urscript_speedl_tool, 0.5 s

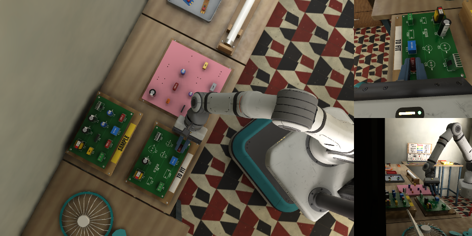R 8 1389 17, -34 67 -66, -89 -1 46, 12. Camera 1430, 0 100 9, 100 0 0

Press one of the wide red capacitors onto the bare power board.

speedl(in_tool([-0.019, 0.000, 0.022, 0.00, 0.00, 0.00]), a=5)
rq_move(255)
